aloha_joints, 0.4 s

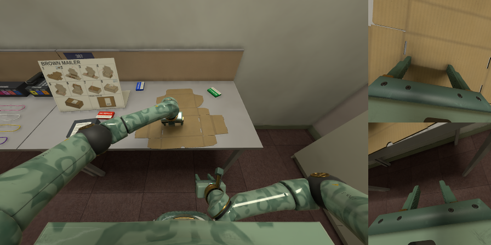R joints 41 34 -105 121 12 -98 136, 308 -89 729, 64 13 -76, 6 -99 -13, 50. L joints 65 10 -77 62 66 -82 80, 599 64 768, 32 1 -95, 2 -100 0, 90. Torso joints 313. Base. Head 0 52. Camera 150 0 1343, 62 0 -78, 0 -100 0
[1.133, 0.166, -1.341, 1.075, 1.146, -1.432, 1.391, 0.82, 0.710, 0.602, -1.838, 2.112, 0.216, -1.711, 2.365, 0.45, 0.313, 0.000, 0.000, 0.000, -0.001, 0.901]

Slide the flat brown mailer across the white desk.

[1.099, 0.209, -1.376, 1.223, 1.231, -1.540, 1.502, 0.82, 0.711, 0.601, -1.834, 2.112, 0.221, -1.716, 2.361, 0.45, 0.313, 0.000, 0.000, 0.000, 0.000, 0.901]
